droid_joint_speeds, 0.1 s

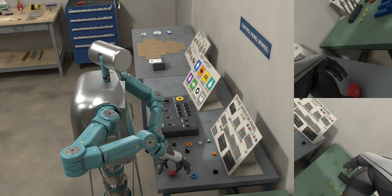R joints 75 116 -68 140 82 -55 31, 308 -417 319, 0 0 -100, 100 0 0, 96, tips 15 -12 123, 21 106 124, 4 106 125. L joints 56 0 -100 95 16 -75 77, 335 -131 56, 0 0 -100, -87 49 0, 46, tips 15 -16 124, 24 -78 125, 7 -78 125. Torso joints 416. Base. Camera 193 -1400 1304, 2 85 -53, 100 -6 -6

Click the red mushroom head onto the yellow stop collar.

[0.00, 0.01, -0.01, -0.01, 0.01, 0.01, -0.01, 0.00, 0.000, 0.000, 0.000, 0.000, 0.000, 0.000, 0.000, 0.000, 0.000, -0.15, -0.04, -0.07, -0.28, -0.14, 0.22, 0.00, 0.52, 0.000, 0.000, 0.000, 0.000, 0.000, 0.000, 0.000, 0.000, 0.000, 0.000, 0.000, 0.000, 0.00]
